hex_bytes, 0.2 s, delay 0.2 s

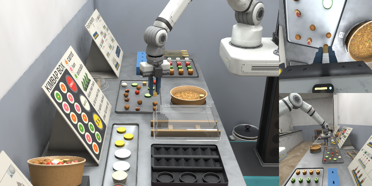R 58 581 1346, -1 100 0, 96 1 30, 16. Base. Camera 664, 0 40 92, 100 0 0

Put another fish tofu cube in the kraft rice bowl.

804AB47F37F87F884DE08800800800
